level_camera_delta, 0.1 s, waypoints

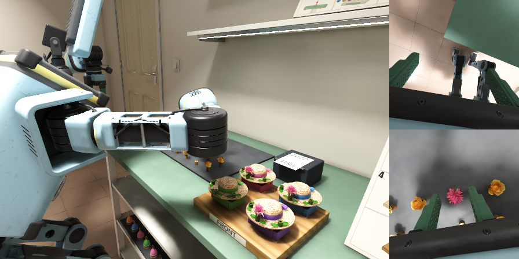R 55 351 834, 28 94 22, 60 0 -80, 46. L -453 202 1071, 0 100 0, 73 0 -69, 110. Base. Camera 407, 0 31 95, 100 0 0

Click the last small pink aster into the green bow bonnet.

R500512500499500500500 L500500500 B500500500
